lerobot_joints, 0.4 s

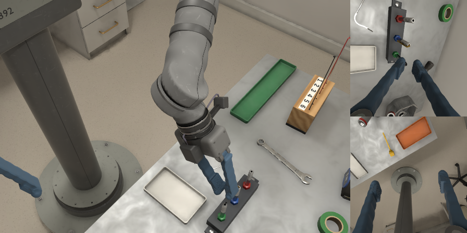R joints 116 61 -100 107 -116 122 -154, 476 -329 307, 0 0 -100, -36 -93 0, 124. L joints 100 8 -117 77 -124 67 -31, 696 1 135, 50 -1 -86, 86 -1 50, 16. Camera 815 -299 775, -40 47 -79, 77 64 0
{"right_j1.pos": 115.6, "right_j2.pos": 60.9, "right_j3.pos": -99.9, "right_j4.pos": 107.2, "right_j5.pos": -116.2, "right_j6.pos": 121.5, "right_j7.pos": -154.2, "right_grip.pos": 100, "left_j1.pos": 100.4, "left_j2.pos": 8.4, "left_j3.pos": -117.2, "left_j4.pos": 77.3, "left_j5.pos": -123.7, "left_j6.pos": 67.1, "left_j7.pos": -30.9, "left_grip.pos": 13}

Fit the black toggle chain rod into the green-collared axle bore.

{"right_j1.pos": 115.6, "right_j2.pos": 60.9, "right_j3.pos": -99.9, "right_j4.pos": 107.2, "right_j5.pos": -116.3, "right_j6.pos": 121.6, "right_j7.pos": -154.1, "right_grip.pos": 100, "left_j1.pos": 105.6, "left_j2.pos": 10.5, "left_j3.pos": -116.3, "left_j4.pos": 84.2, "left_j5.pos": -122.6, "left_j6.pos": 70.8, "left_j7.pos": -29.9, "left_grip.pos": 13}
